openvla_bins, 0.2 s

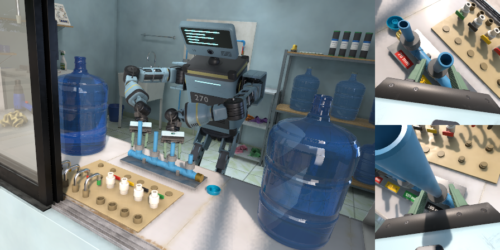R -247 101 1350, -1 91 -42, -99 -7 -12, 55. L -73 148 1260, 0 91 -41, -99 -6 -14, 55. Base. Camera 608, 10 -95 -29

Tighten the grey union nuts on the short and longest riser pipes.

128 129 128 125 151 135 34 128 128 129 126 151 135 36 128 128 128
